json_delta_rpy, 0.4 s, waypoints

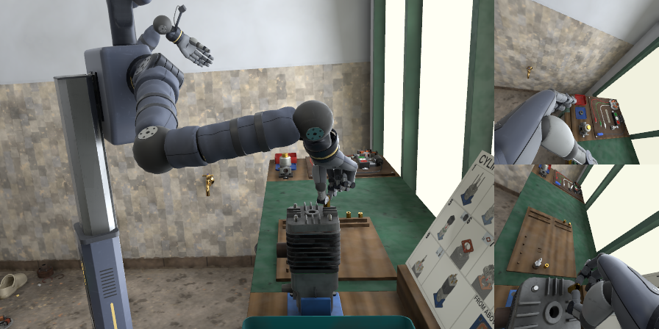R 277 -651 246, -1 0 -100, 87 49 -1, 2, tips 18 34 106, 19 58 108, 7 44 66, -10 40 59, -21 40 53. L 479 371 555, 64 -54 -54, -44 -84 32, 96, tips 15 12 123, 21 -106 124, 4 -106 125, -13 -107 122, -28 -104 102. Base. Camera -273 -1347 576, 45 86 -26, 88 -48 -7

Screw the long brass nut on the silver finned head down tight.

{"right": {"position": {"x": -2.3, "y": 0.2, "z": -1.0}, "rotation": {"roll": -0.1, "pitch": 0.1, "yaw": -51.3}, "grip": 0.00, "thumb": {"thumb_x": 0.7, "thumb_y": 7.0, "thumb_z": -3.7}, "index": {"index_x": 1.7, "index_y": -9.4, "index_z": -5.3}, "middle": {"middle_x": 0.0, "middle_y": 1.1, "middle_z": -3.1}, "ring": {"ring_x": -0.5, "ring_y": 1.4, "ring_z": -2.3}, "little": {"little_x": 0.1, "little_y": 0.9, "little_z": -1.0}}, "left": {"position": {"x": 0.2, "y": 0.0, "z": -0.1}}}
